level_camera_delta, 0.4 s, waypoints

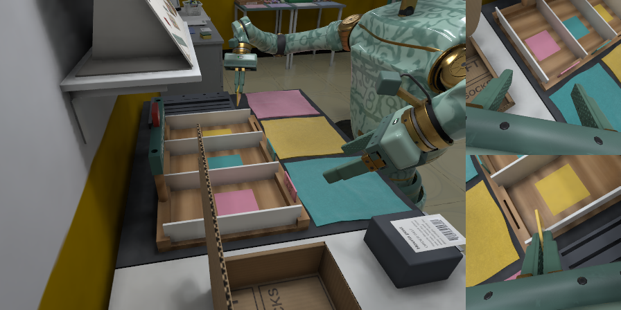R 17 388 966, -8 82 -57, -99 0 14, 3. L 181 289 398, -57 71 40, 57 -1 82, 83. Base. Camera 522, -1 57 82, 100 1 0

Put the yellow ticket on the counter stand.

R554510425500464500497 L500500500 B500500500
